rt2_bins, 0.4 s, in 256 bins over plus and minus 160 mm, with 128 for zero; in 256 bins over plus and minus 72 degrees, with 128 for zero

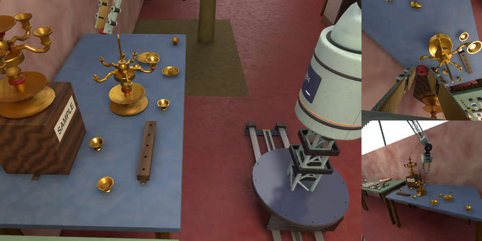R 938 -140 331, 35 35 -87, -74 68 -2, 45. Base. Camera 595 912 784, 3 -74 -67, -100 -4 0

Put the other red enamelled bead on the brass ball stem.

0 82 177 167 129 127 137 204 128 128 128
